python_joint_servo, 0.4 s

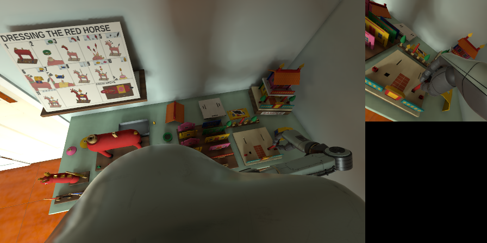R joints 95 36 67 42 -97 -79, 174 -611 107, 8 -1 -100, 99 -14 9, 0, tips 20 46 148, 31 62 149, 8 66 150, -14 51 67. Torso joints 605. Base. Head -19 60. Camera 93 -22 840, 47 -16 -87, -33 -95 0
arm.servo_j([1.651, 0.631, 1.167, 0.737, -1.699, -1.378])
arm.gripper.move(0.000)
arm.move_thumb(0.020, 0.046, 0.148)
arm.move_index(0.031, 0.062, 0.149)
arm.move_middle(0.008, 0.066, 0.150)
arm.move_ring(-0.014, 0.051, 0.067)
torso.move(0.605)
base.move(0.000, 0.000, 0.000)
head.move(-0.333, 1.054)

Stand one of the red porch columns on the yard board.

arm.servo_j([1.648, 0.622, 1.156, 0.726, -1.675, -1.410])
arm.move_thumb(0.021, 0.055, 0.145)
arm.move_index(0.030, 0.058, 0.148)
arm.move_middle(0.008, 0.059, 0.147)
arm.move_ring(-0.014, 0.050, 0.068)
